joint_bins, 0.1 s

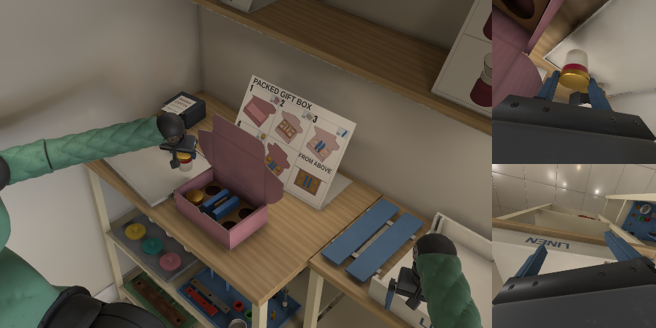R joints -2 81 -7 106 79 -84 16, 598 -673 136, -1 0 -100, -1 100 0, 110. L joints 62 28 -69 86 38 -80 62, 954 101 118, 49 8 -87, -15 99 0, 54. Torso joints 812. Base. Camera -239 -563 1225, 71 27 -65, 36 -93 0

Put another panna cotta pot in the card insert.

128 128 128 128 128 128 128 255 130 124 128 132 126 118 138 101 128 128 128 128
